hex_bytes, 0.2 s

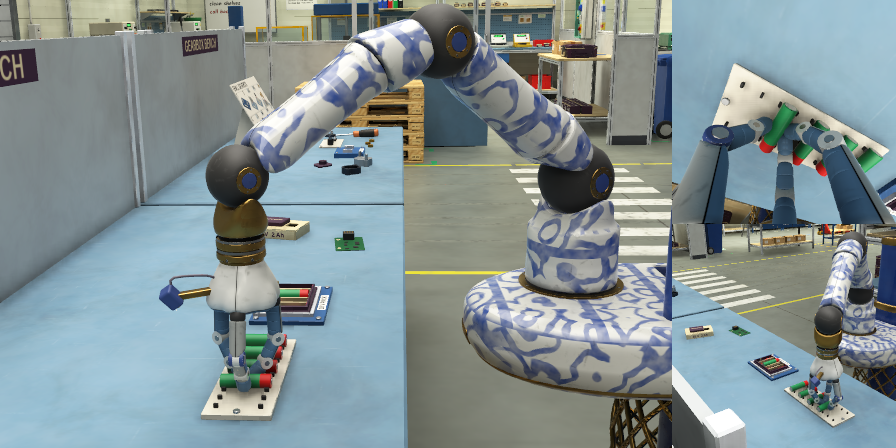R -121 425 933, 0 100 1, 9 -1 100, 10, tips 0 -23 147, 7 5 145, -6 5 146. Base. Camera 1311, -1 24 97, 100 2 0

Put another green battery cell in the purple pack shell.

8017FE7E0800800800FF5800800800800800800800800800800800800
